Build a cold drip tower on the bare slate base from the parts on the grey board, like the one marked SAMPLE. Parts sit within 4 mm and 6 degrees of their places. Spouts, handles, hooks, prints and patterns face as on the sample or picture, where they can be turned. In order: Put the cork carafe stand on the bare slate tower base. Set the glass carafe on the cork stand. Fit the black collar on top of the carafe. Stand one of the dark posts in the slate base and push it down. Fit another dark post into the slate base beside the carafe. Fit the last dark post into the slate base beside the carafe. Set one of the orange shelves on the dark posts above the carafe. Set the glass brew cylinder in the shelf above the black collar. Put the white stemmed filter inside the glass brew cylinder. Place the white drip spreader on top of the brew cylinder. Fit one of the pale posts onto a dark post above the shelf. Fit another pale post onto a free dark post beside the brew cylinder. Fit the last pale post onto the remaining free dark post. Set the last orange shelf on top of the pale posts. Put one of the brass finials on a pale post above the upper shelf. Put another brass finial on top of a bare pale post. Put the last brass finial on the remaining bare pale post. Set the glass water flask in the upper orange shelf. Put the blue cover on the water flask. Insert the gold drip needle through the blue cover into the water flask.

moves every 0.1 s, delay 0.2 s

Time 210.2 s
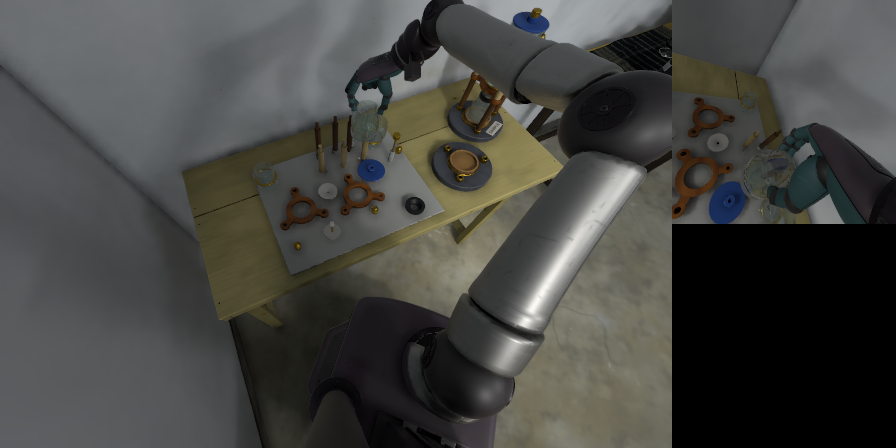C563 R522624394499600500405499532049t515515624i524579625m506579625r490543556l478542551e573555307

R567512502500507499500e528511492
R567513502500507499500e527512493
R566515501500507500500
R565516502500507500500
R565518502500507500500
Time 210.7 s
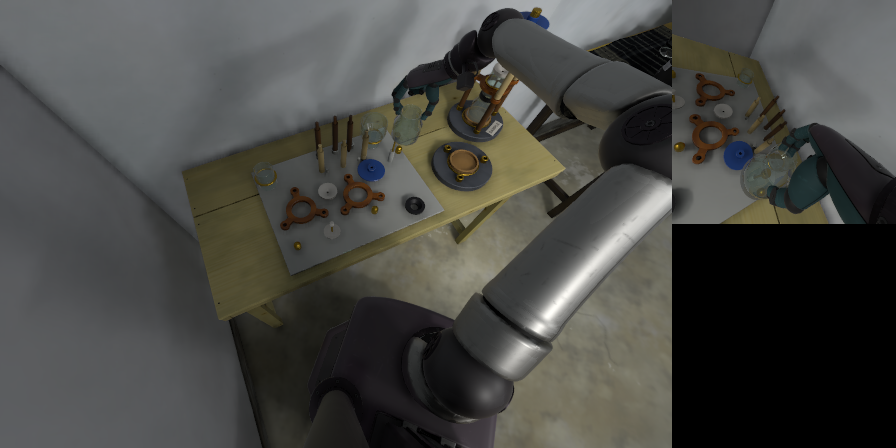C563 R550629396500600500409500542049t515515624i524579625m506579625r490543556l478542551e585558302

R564520502500507499500
R564521502500507500500
R562523502500507500500
R561526502500507500500
R556529501500506499500
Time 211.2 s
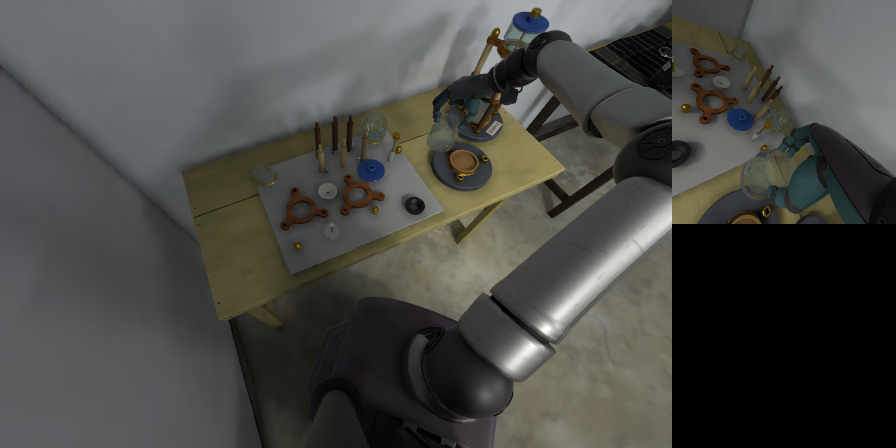C563 R578638397500600500414499551049t515515624i524579625m506579625r490543556l478542551e595565300

R549530501500506499500
R537528500
R526525500500503500500
R515519500
R508515500
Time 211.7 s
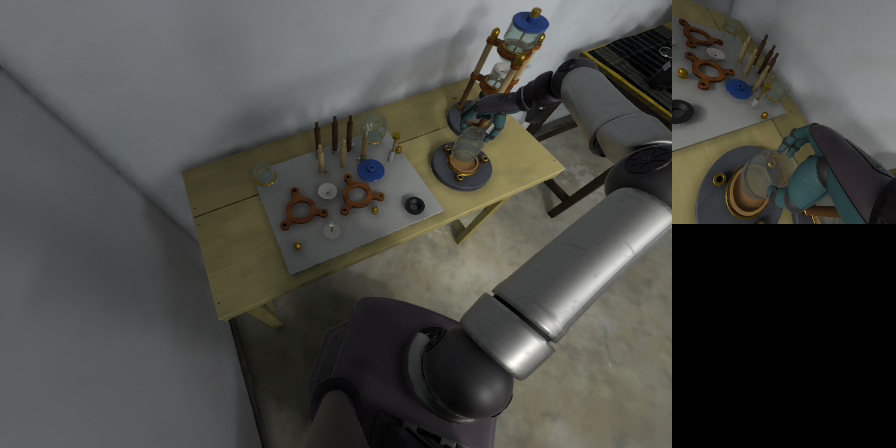C564 R599649396500600500418500557049t515515624i524579625m506579625r490543556l478542551e602574300

hold
R500504499
hold
hold
hold
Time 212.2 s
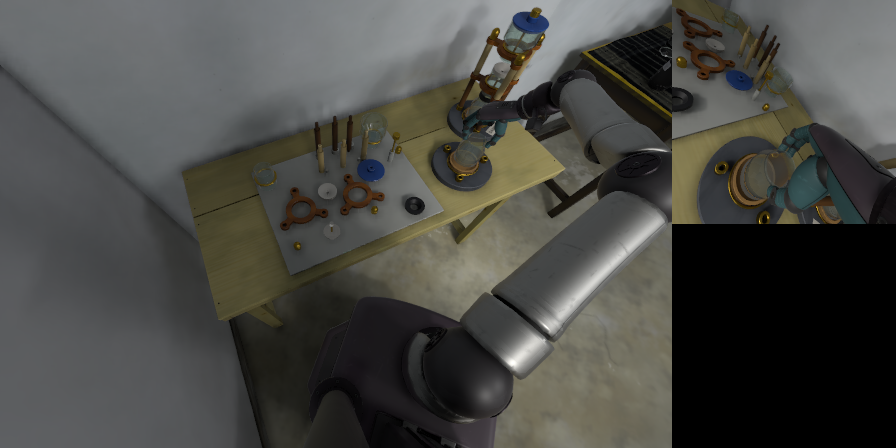C564 R602655396500600500419500558049t515515624i524579625m506579625r490543556l478542551e604579301

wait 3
R499498499
hold
R499499499
hold
hold
R500500499
R499502499
R499504499
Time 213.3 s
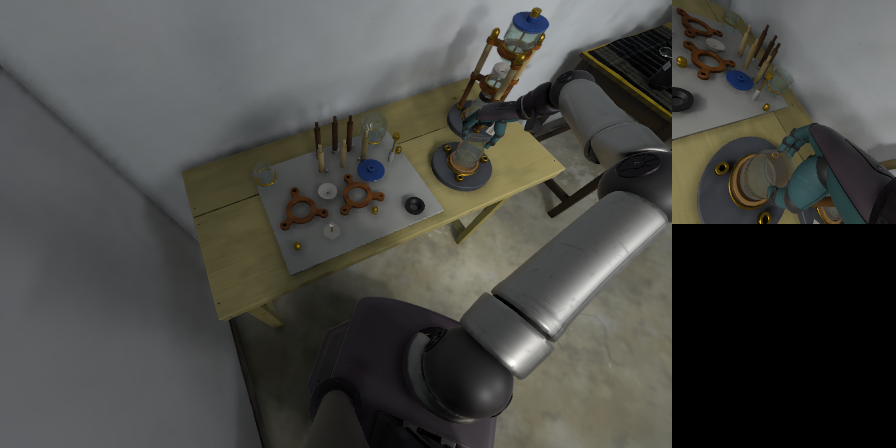C564 R602655396500600500419500558049t515515624i524579625m506579625r490543556l478542551e604579301

R499505499499500501500
R500506499
R500506499
R500506499
R500505498
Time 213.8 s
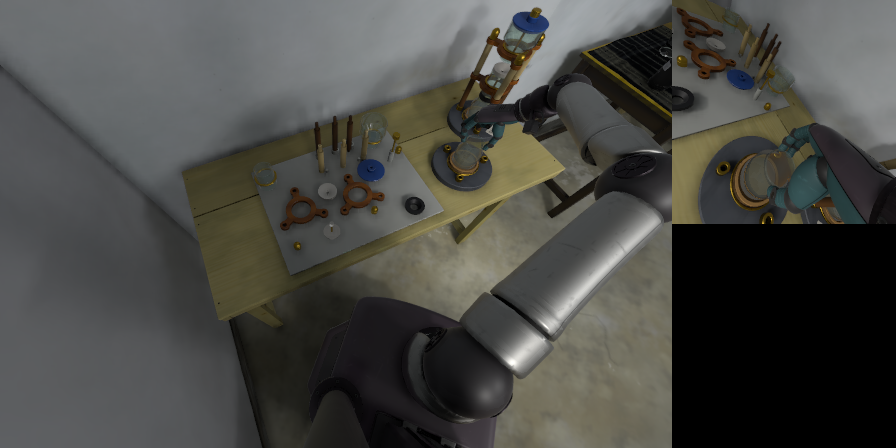C563 R602659398499600499419500559049t515515624i524579625m506579625r490543556l478542551e604582304

R500504498
hold
R500500499
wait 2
Rt501509499i499495499m500496499
R500499499t499500500i500499500m500499500
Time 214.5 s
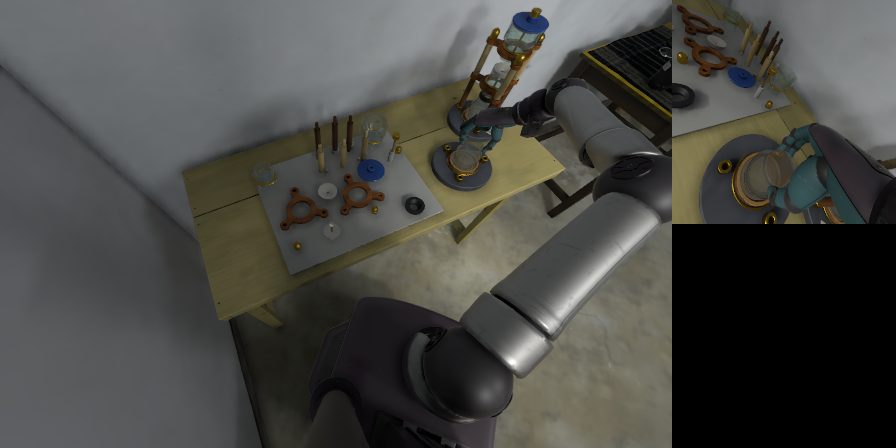C563 R602661398499600499419500559050t515514624i524580625m506579625r490543556l478542551e605583304

Rt500498500i500502500m500502500
Rt500496500i500504500m500504500
Rt500494500i500507500m500507500r500499502l500499501
Rt500494500r500497503l501498505
Rt500497500i500503500r500498506l500499504
R499498499r500499504l501498504
R499492499i500499500l501499504
R499486499r500500502l501499504
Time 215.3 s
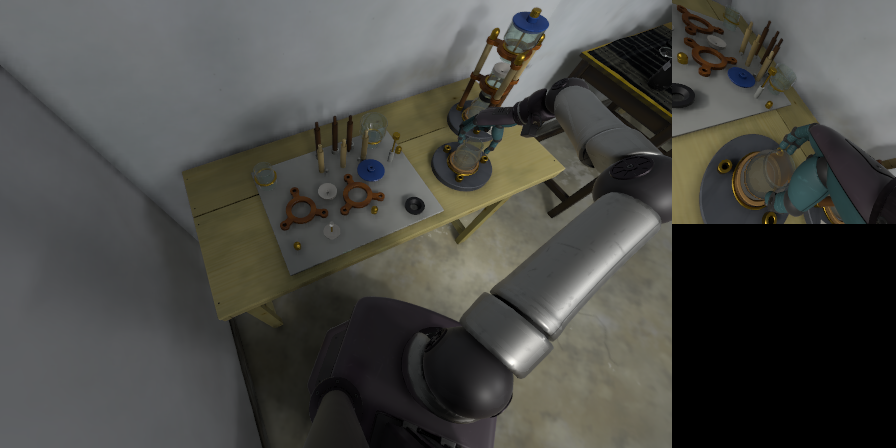C563 R603661398499600499419500559064t515507624i524587625m506586625r490540559l478540554e605583304

R496481496r500500502
R491482491t500497500i500503500m500502500r500500502
R480489482501498499500i500503500r500500502
R471497473501497499500r500500502l500500501
R461506465500495500500r500500502
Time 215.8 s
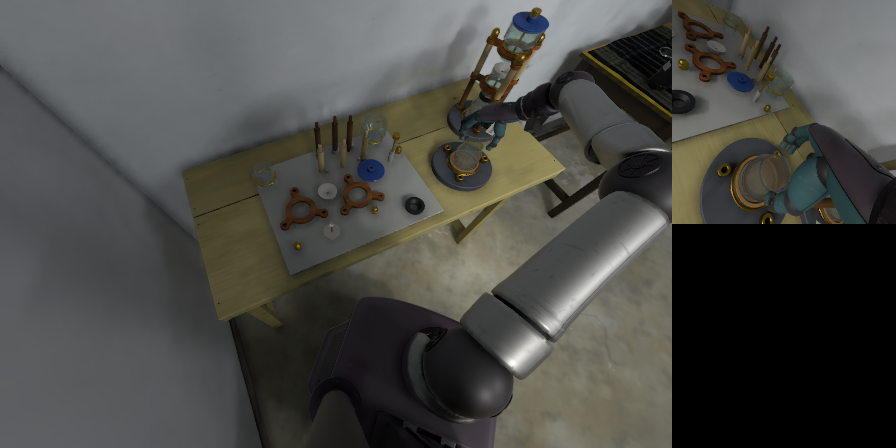C564 R601654395499600499419500558065t515507624i524587625m506587625r490540563l479539559e604578300

R457512460500495500500
R454517458500495500500
R453519458500495500500
R453521458500495500500
R454522459500495500500
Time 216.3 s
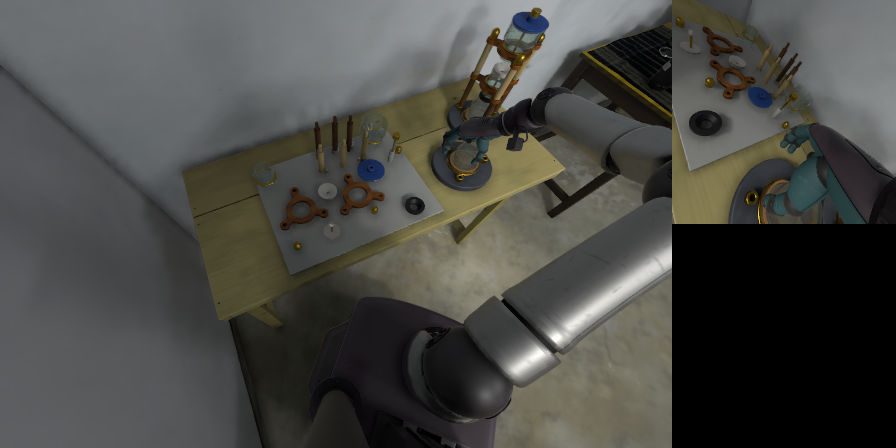C563 R586658383500600500416500554069t515505624i524589625m506588625r490540566l479539560e604567292

R456523460501495500500
R458524462501495500500
R465523467500496500500
R472522474500497500500
R481519483
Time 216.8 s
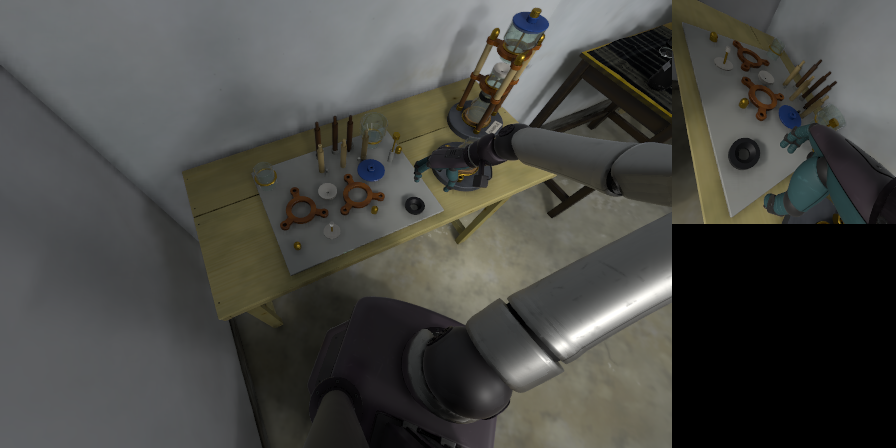C563 R566668366501600501412500547069t515505624i524589625m506588625r490540566l479539560e604563287

R488517490
R495510495
hold
hold
R500500499
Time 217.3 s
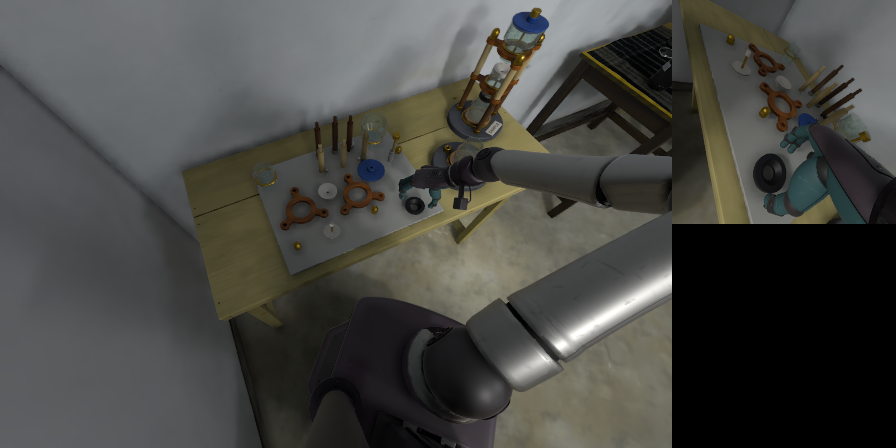C563 R558676359501600501411500545069t515505624i524589625m506588625r490540566l479539560e605565288

hold
hold
R501505499500499500500
R502510498t500506500i500494500m500495500
R502515498
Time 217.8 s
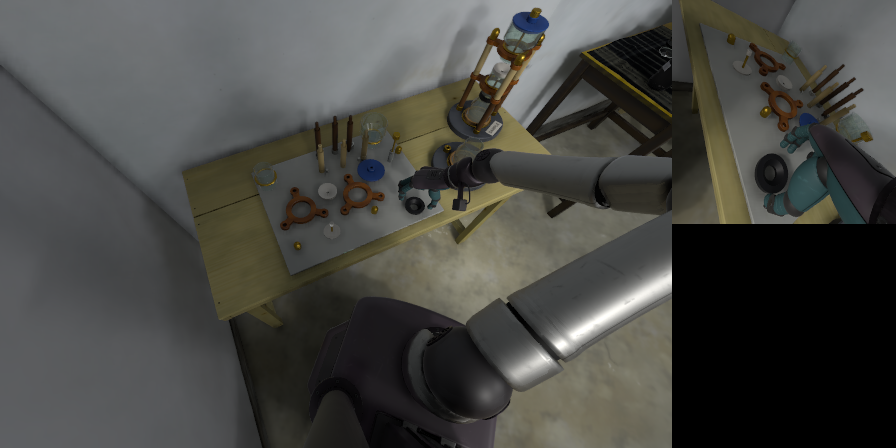C563 R558677359500600501411500545069t515505624i524589625m506588625r490540566l479539560e605565288

R501515499t500506500i500494500m500495500
R500510499t500505500i500495500m500495500
R499505499500499500500t500505500i500495500m500495500
Rt500499500i500499500m500495500
R500500499t500503500i500499500m500499500
